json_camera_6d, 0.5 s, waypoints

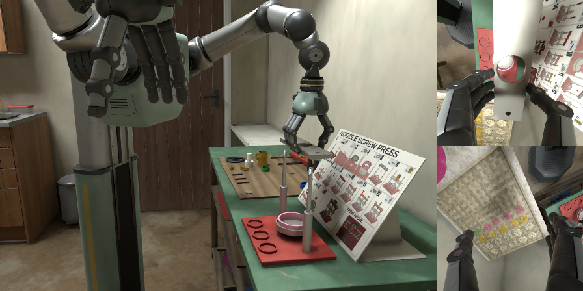R -97 -60 398, 1 97 22, 33 -21 92, 126, tips 0 -75 145, 23 74 147, 0 74 147, -23 74 147. L 240 0 878, 0 97 23, 99 -3 13, 53, tips 0 36 144, 23 -34 147, 0 -34 147, -23 -34 146. Base. Camera 469, -1 -98 -22
{"right": {"position": [-0.097, -0.060, 0.398], "rotation": [-0.945, -0.069, 0.321, 0.328, -0.213, 0.920], "gripper": 0.126, "thumb": [0.000, -0.075, 0.145], "index": [0.023, 0.074, 0.147], "middle": [0.000, 0.074, 0.147], "ring": [-0.023, 0.074, 0.147]}, "left": {"position": [0.240, 0.000, 0.878], "rotation": [-0.133, -0.233, 0.963, 0.991, -0.032, 0.129], "gripper": 0.053, "thumb": [0.000, 0.036, 0.144], "index": [0.023, -0.034, 0.147], "middle": [0.000, -0.034, 0.147], "ring": [-0.023, -0.034, 0.146]}, "base": [0.000, 0.000, 0.000]}

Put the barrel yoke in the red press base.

{"right": {"position": [-0.098, -0.060, 0.397], "rotation": [-0.945, -0.068, 0.321, 0.328, -0.213, 0.920], "gripper": 0.126, "thumb": [0.000, -0.075, 0.145], "index": [0.023, 0.074, 0.147], "middle": [0.000, 0.074, 0.147], "ring": [-0.023, 0.074, 0.147]}, "left": {"position": [0.215, 0.012, 0.846], "rotation": [-0.126, -0.247, 0.961, 0.992, -0.023, 0.124], "gripper": 0.038, "thumb": [0.000, 0.006, 0.135], "index": [0.023, -0.016, 0.142], "middle": [0.000, -0.017, 0.143], "ring": [-0.023, -0.017, 0.143]}, "base": [0.000, 0.000, 0.000]}
